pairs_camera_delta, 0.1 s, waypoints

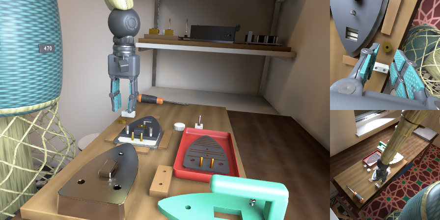R -123 -17 696, -5 95 30, -99 -10 13, 35. Camera 280, 5 -95 -31

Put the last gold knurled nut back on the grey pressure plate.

position x=-2 y=+23 z=+8 rotation rx=-0.1 ry=+0.9 rz=+0.0
